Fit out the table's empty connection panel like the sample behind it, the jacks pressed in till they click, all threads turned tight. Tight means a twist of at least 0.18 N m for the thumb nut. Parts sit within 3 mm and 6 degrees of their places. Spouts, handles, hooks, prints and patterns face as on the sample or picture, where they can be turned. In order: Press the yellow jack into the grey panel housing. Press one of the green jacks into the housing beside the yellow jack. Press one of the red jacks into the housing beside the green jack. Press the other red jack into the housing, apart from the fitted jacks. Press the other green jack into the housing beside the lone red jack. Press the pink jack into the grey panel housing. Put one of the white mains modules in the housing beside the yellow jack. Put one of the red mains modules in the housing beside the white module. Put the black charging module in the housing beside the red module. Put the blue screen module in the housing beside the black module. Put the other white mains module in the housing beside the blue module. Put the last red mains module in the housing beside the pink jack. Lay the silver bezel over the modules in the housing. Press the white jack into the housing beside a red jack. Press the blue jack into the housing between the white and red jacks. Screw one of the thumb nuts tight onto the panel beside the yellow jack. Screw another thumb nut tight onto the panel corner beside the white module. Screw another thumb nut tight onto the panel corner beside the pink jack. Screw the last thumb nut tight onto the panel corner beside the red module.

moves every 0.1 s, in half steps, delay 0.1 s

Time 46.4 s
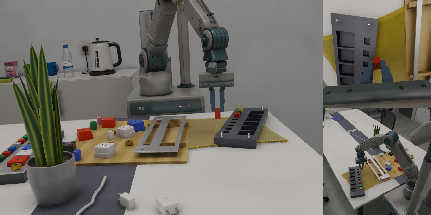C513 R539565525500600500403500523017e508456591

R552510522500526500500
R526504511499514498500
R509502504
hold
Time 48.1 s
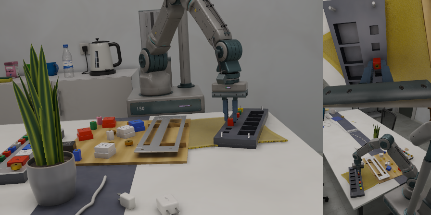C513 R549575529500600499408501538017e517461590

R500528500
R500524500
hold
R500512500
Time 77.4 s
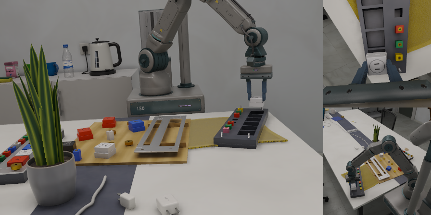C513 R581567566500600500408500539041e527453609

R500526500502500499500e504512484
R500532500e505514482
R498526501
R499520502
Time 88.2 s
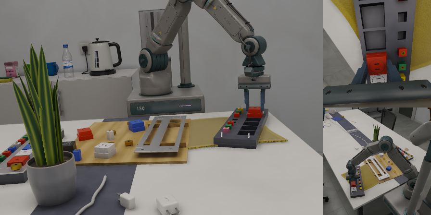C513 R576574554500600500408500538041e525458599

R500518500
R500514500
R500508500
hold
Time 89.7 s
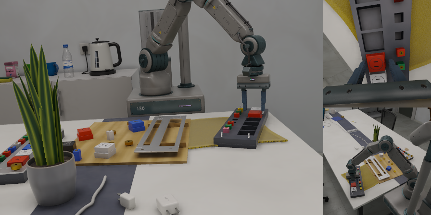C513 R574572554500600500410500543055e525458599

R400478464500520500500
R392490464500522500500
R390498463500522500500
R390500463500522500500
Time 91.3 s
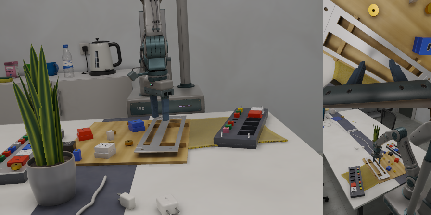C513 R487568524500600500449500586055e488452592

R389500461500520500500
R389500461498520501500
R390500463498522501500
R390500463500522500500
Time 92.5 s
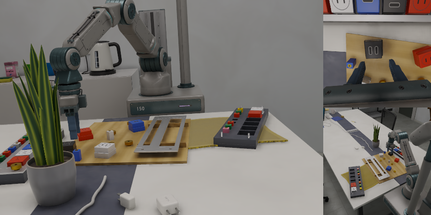C513 R422571501500600500491500600055e460476574

R473508491
hold
hold
hold
hold
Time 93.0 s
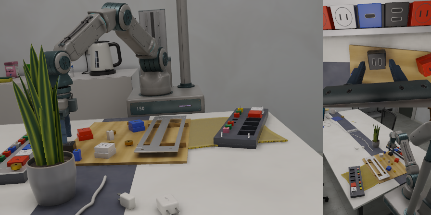C513 R417573500500600500494500600055e456481572

R500514500500502500500
R499528498
R500530500
R500520500
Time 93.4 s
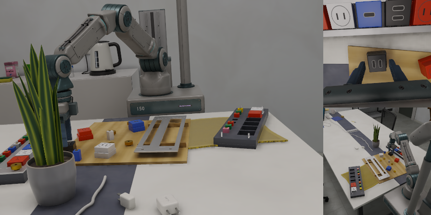C513 R417576499500600500494500600055e456482571

R500508500
R500504500
hold
R500500500500500500460
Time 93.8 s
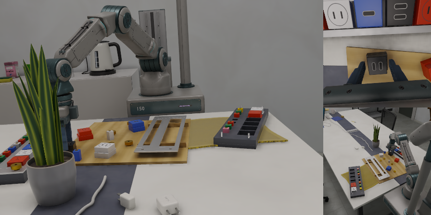C513 R417578500500600500494500600055e455483570

R500500500500500500460
R500500500500500500460
R500500500500500500490
R500500500500500500490
R500500500500500500490
hold
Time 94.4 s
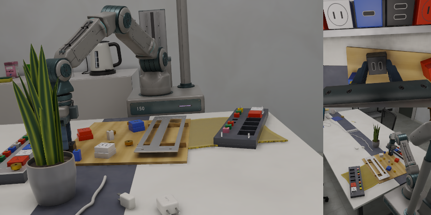C513 R417578499500600500494500600041e455483570

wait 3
R500464500
R507430502
R538418510500494500500
R575440522500488500500
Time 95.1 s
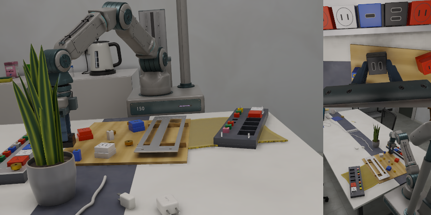C513 R418569500500600500494500600041e456480572

R604468528500482500500
R613486532501478502500
R615498531502476499500
R617498531502474499500
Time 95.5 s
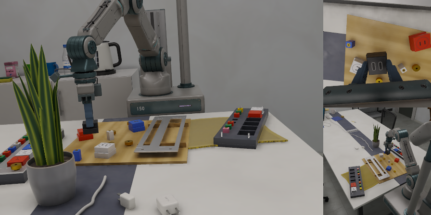C513 R439563506499600499481500598041e467467578

R615498531500474500500
R615500531500476500500e542464530
R615500531502476499500
R615500531502476499500
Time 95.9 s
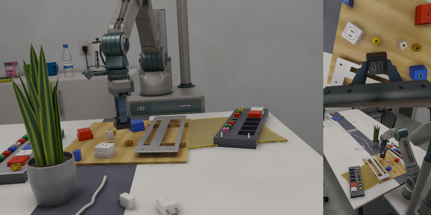C513 R462563512499600500464500593041e477458584

R617500531500476500500
R615500531500476500500
R615500531499476498500
R615500531501476498500
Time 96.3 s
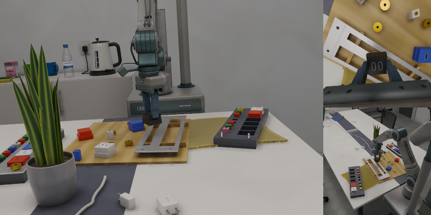C513 R486563518499600500448500586041e486454589

R615498531500476500500
R615498531500476500500
R616500533500476500500
R613500532502476499500
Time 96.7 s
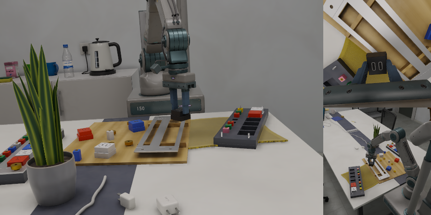C513 R509563525500600500435500576041e495451593

R615500531502476499500
R615500531500476500500
R615500531499476498500
R615500531499474498500
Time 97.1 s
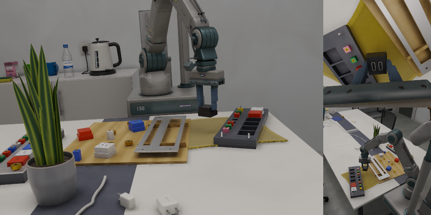C513 R533563531500600500423500563041e504451595

R615504531500474500500
R615506531500476500500
R608508529500478500500
R597512526499478498500
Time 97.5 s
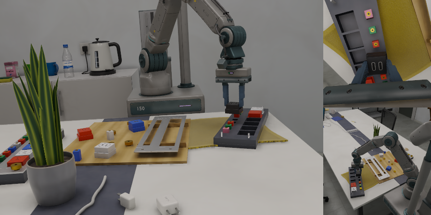C513 R556564538500600500413500549041e513454596

R577512522499482498500
R554508516500488500500
R529504508
hold
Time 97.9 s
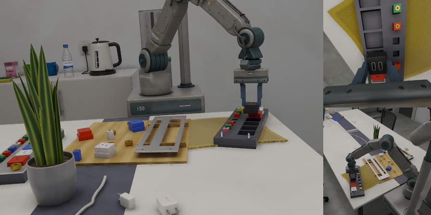C513 R571566542500600500408500539041e521458596

hold
hold
hold
hold
R500512500
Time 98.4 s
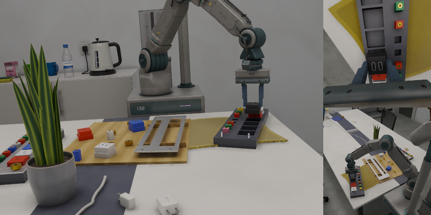C513 R571567542500600500408500539041e522458596

R500526500
R500532500
R500526500
R498520501
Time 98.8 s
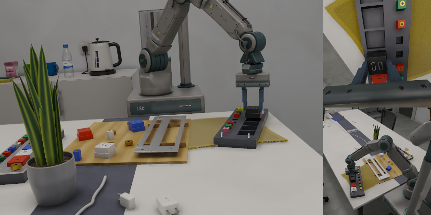C513 R571571542500600500408500539041e523460594

R500518500
R500518500e496508487
R498520501e496510487
R498518501e500508492
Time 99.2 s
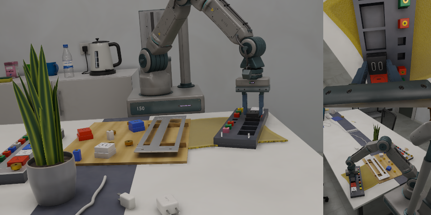C513 R571575542500600500408500539041e524462592

R500514500e503506497
Re503504497
hold
R500502500500500500500
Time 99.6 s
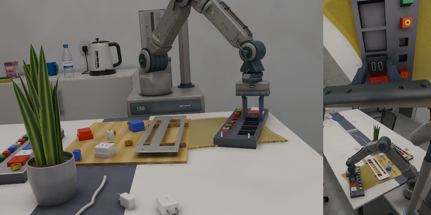C513 R571577542500600500408500539041e524463591

hold
R500502500500500500510
hold
hold
hold
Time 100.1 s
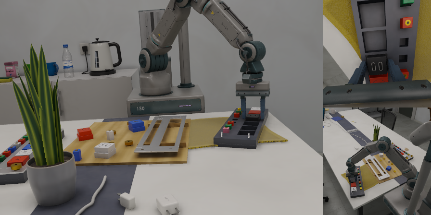C513 R571578542500600500408500539051e524463591

R496476501500504500500
R486452502500510500504
R455446503500516500500
R423460506500520500500
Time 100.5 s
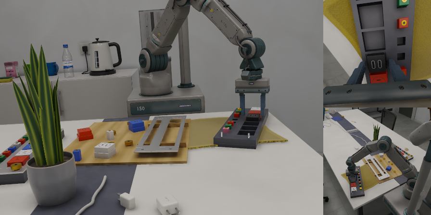C513 R570573542500600500409500542055e522461593

R398478508500522500500
R391490511500522500500
R389498511500520500500
R388500509500520500500
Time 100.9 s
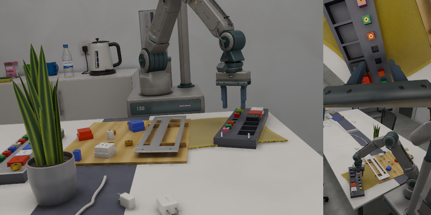C513 R552568544500600500416500554055e512452598

R386500510500520500500
R386500510502522501500
R388500509502522501500
R389500511500520500500
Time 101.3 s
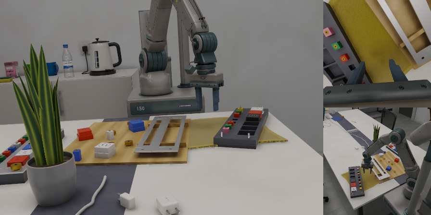C513 R529568546500600500425500566055e502447602

R389500511498520501500
R387500512501522502500
R390500509501522502500
R388502509500522500500
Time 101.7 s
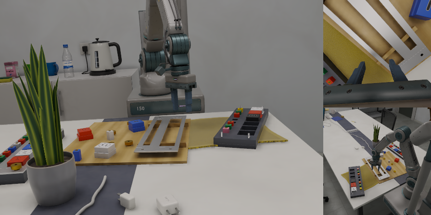C513 R506568548500600500436500576055e494444606

R388506509500520500500
R388512509500520500500
R397518511501520502500
R407520510501520502500
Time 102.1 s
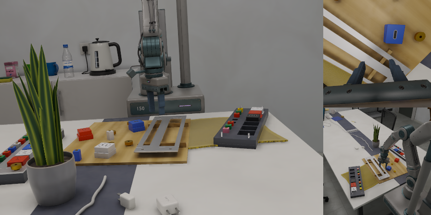C513 R484569550500600500448500585055e486443606

R427516506500514500500
R447514503500510500500
R471508502
hold
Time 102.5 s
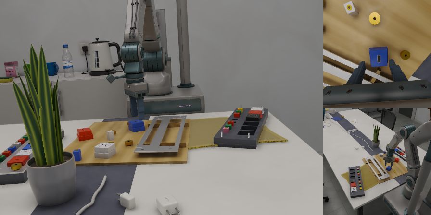C513 R468572551500600500457500590055e480444604

hold
hold
R500514500
R500526500
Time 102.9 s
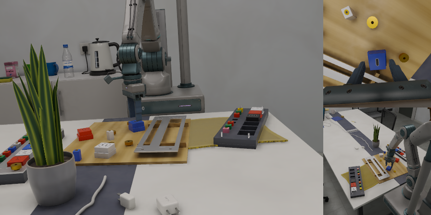C513 R467573551500600500458500591055e479444604

R500530500
R500520500
R500510500
hold
